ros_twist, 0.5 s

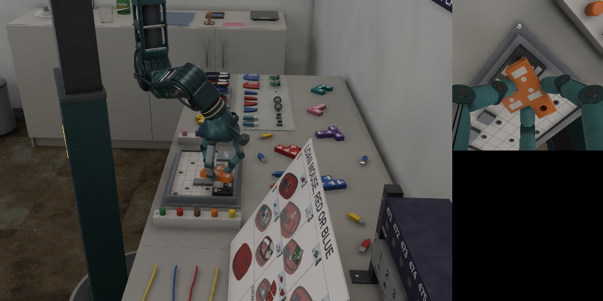R 163 -273 75, -4 -2 -100, -98 21 4, 31, tips 0 -23 152, 22 13 153, -19 11 151. Base. Camera -187 -1251 687, 31 82 -47, 94 -35 0

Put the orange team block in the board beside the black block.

twist: {linear: {x: 0.046, y: 0.109, z: -0.035}, angular: {x: 0.01, y: -0.05, z: 0.59}}
gripper: {position: 0.016}
thumb: {thumb_x: 0.000, thumb_y: 0.000, thumb_z: 0.000}
index: {index_x: 0.000, index_y: 0.000, index_z: 0.000}
middle: {middle_x: 0.000, middle_y: 0.000, middle_z: 0.000}
cmd_vel: {linear: {x: 0.000, y: 0.000}, angular: {z: 0.000}}
